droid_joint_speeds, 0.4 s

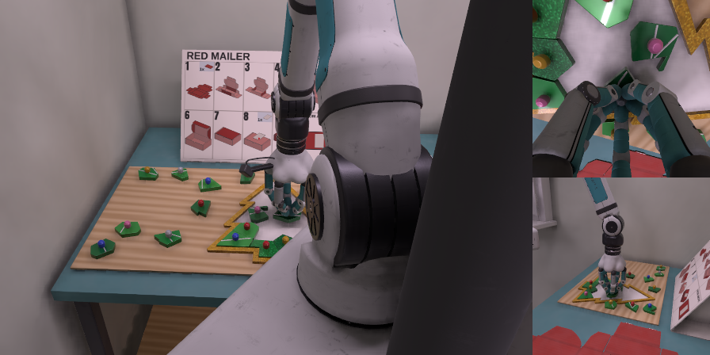R joints 45 32 123 0 25 39, 364 -304 820, 0 0 -100, 10 -100 0, 9, tips 0 -13 147, 13 -4 147, 8 11 147, -7 10 148, -12 -4 147. Torso joints 678. Base. Camera -73 354 1412, 51 -67 -55, -80 -60 0

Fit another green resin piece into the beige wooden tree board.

[-0.12, -0.34, 0.19, 0.00, 0.15, -0.20, 1.00, 0.000, 0.000, 0.000, 0.000, 0.000, 0.000, 0.000, 0.000, 0.000, 0.000, 0.000, 0.000, 0.000, 0.000, 0.000, 0.000, 0.000, 0.000, 0.000]
